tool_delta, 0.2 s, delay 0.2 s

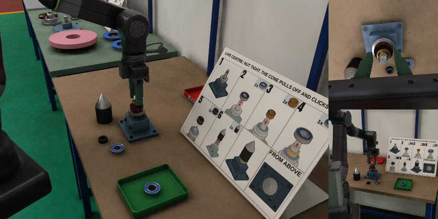R -84 475 864, 0 100 0, 42 0 -91, 41. Base. Camera 595, 0 51 86, 100 0 0

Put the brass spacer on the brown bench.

R500500510500500500500 B500500500
